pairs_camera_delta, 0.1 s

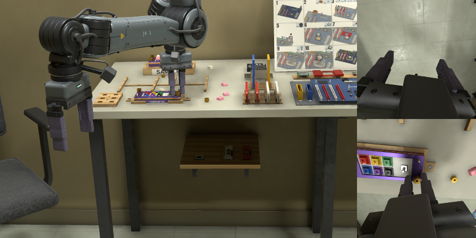R -4 -93 1900, 5 94 35, 98 -11 15, 21. L -215 33 1223, 5 94 35, 37 -34 87, 94. Base. Camera 616, -5 -94 -35

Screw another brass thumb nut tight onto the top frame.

R: position x=+0 y=+0 z=+0 rotation rx=+0.4 ry=+7.0 rz=+2.6 grip=-14 | L: position x=+0 y=+0 z=+0 | base forward=+0 left=+0 turn_left=+0.0
